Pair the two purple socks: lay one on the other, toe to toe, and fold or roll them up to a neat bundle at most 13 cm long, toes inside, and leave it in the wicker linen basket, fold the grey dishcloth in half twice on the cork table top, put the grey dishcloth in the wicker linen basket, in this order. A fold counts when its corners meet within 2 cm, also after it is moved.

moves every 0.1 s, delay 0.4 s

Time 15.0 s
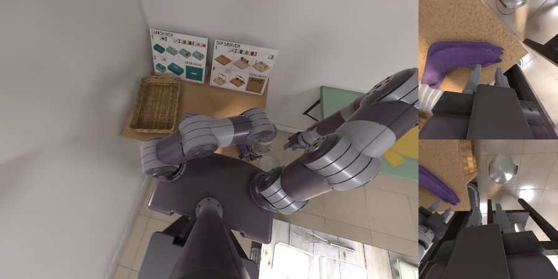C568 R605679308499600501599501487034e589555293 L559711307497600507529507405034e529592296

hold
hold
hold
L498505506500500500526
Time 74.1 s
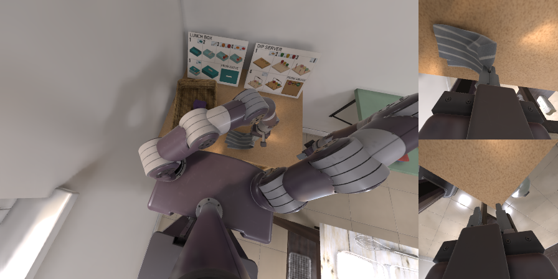C568 R622685300500600500586499551034e600563287 L567701331499600500596501473004e526589312

L511520497
L505510498
hold
hold
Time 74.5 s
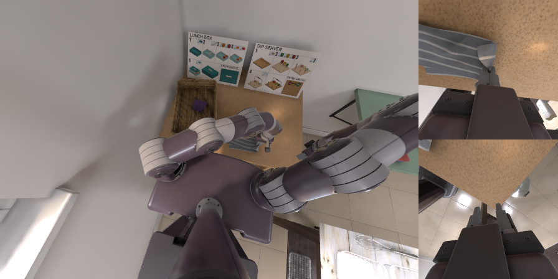C568 R622685300500600500586500551034e600563287 L577715328499600500596501473004e530608309

hold
L499499500500500500540
L499498500500500500540
L499498499500500500540
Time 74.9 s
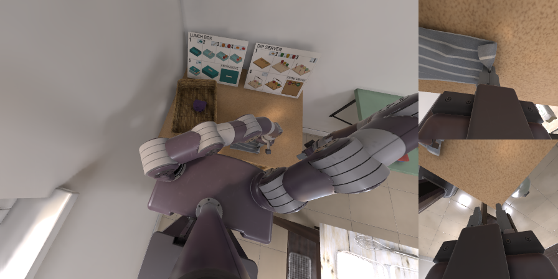C568 R622685300500600500586500551034e600563287 L579720328500600500596500473004e530617308

L499498499500500500528
hold
hold
L499498499
